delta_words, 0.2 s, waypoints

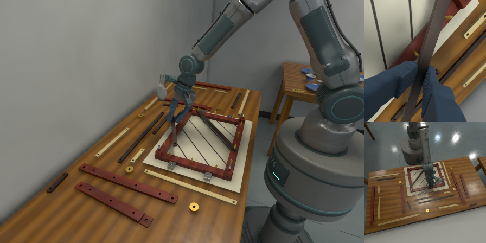R -40 475 725, -32 95 -3, -94 -32 -9, 14. Base. Camera 576, 1 56 83, 100 -2 0

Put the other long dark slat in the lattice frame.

R right 51 down 3 near 43 tipnear 1 ccw 9 close 5 B500500500
